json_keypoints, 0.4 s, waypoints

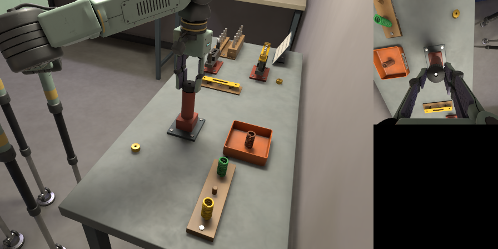R 685 -5 1011, 0 0 -100, -96 29 0, 38. Base. Camera 799 -657 1394, -13 77 -63, 98 21 5
{"arm": {"points": [685.3, -4.8, 1130.9, 712.9, -13.3, 1010.9, 657.8, 3.1, 1010.9]}, "base": [0.0, 0.0, 0.000]}

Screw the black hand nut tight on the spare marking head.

{"arm": {"points": [686.2, -3.7, 1130.9, 722.4, -15.1, 1011.0, 650.0, 7.1, 1010.9]}, "base": [0.2, -0.1, 0.000]}
